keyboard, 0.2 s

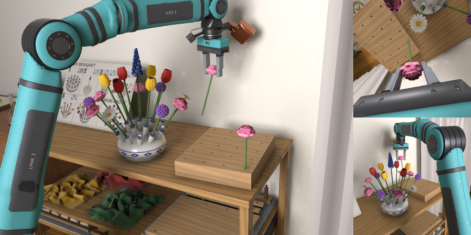R 114 286 1261, 1 100 6, -64 -4 77, 49. Base. Camera 570, -2 34 94, 100 6 0

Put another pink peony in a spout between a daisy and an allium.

> a37 f5 w30 k2 j4 x10
